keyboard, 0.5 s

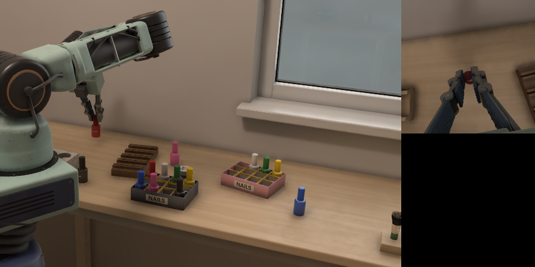R -309 526 1585, 8 86 50, 98 1 -18, 15. Camera 637, 2 34 94, 100 -4 0

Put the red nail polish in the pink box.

> d20 r40 s8 e2 x15
